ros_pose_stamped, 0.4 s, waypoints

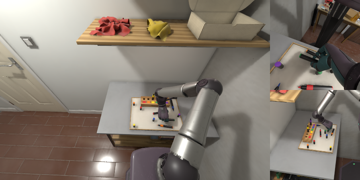R 419 -91 56, -1 -34 -94, -100 7 -2, 4, tips 16 32 124, 16 60 126, 6 44 67, -10 40 59, -21 40 54. Base. Camera 22 156 868, 65 2 -76, 3 -100 0
pose: {position: {x: 0.4187, y: -0.0908, z: 0.0562}, orientation: {x: 0.672, y: -0.720, z: 0.123, w: 0.120}}
gripper: {position: 0.0044}
thumb: {thumb_x: 0.0156, thumb_y: 0.0325, thumb_z: 0.1243}
index: {index_x: 0.0161, index_y: 0.0596, index_z: 0.1256}
middle: {middle_x: 0.0063, middle_y: 0.0441, middle_z: 0.0666}
ring: {ring_x: -0.0097, ring_y: 0.0404, ring_z: 0.0592}
little: {little_x: -0.0214, little_y: 0.0401, little_z: 0.0536}
base: {forward: 0.0000, left: 0.0000, turn_left: 0.000}

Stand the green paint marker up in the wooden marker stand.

pose: {position: {x: 0.4488, y: -0.0809, z: 0.1059}, orientation: {x: 0.535, y: -0.798, z: 0.269, w: -0.072}}
gripper: {position: 0.0000}
thumb: {thumb_x: 0.0156, thumb_y: 0.0395, thumb_z: 0.1223}
index: {index_x: 0.0161, index_y: 0.0526, index_z: 0.1236}
middle: {middle_x: 0.0063, middle_y: 0.0441, middle_z: 0.0654}
ring: {ring_x: -0.0097, ring_y: 0.0419, ring_z: 0.0588}
little: {little_x: -0.0209, little_y: 0.0399, little_z: 0.0536}
base: {forward: -0.0001, left: 0.0000, turn_left: 0.000}
